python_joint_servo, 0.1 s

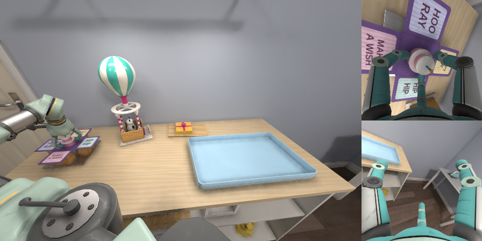R joints 6 47 69 138 -120 106 -121, 344 -426 300, 94 31 -12, 31 -95 2, 142, tips 0 -82 147, 71 41 147, -71 41 147. L joints 83 125 -82 86 -137 95 32, 46 829 103, -6 42 -91, -12 90 42, 59, tips 0 36 146, 33 -19 146, -32 -20 146. Torso joints 254. Base. Head 43 31. Camera 87 62 513, 63 58 -52, 68 -74 0
right.servo_j([0.112, 0.824, 1.204, 2.407, -2.098, 1.857, -2.104])
right.gripper.move(0.142)
right.move_thumb(0.000, -0.082, 0.147)
right.move_index(0.071, 0.041, 0.147)
right.move_middle(-0.071, 0.041, 0.147)
left.servo_j([1.453, 2.176, -1.435, 1.503, -2.390, 1.667, 0.559])
left.gripper.move(0.059)
left.move_thumb(0.000, 0.036, 0.146)
left.move_index(0.033, -0.019, 0.146)
left.move_middle(-0.032, -0.020, 0.146)
torso.move(0.254)
base.move(0.000, 0.000, 0.000)
head.move(0.743, 0.540)

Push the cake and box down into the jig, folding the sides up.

left.servo_j([1.388, 2.145, -1.355, 1.391, -2.306, 1.733, 0.438])
left.gripper.move(0.067)
left.move_thumb(0.000, 0.042, 0.146)
left.move_index(0.036, -0.022, 0.146)
left.move_middle(-0.036, -0.022, 0.146)
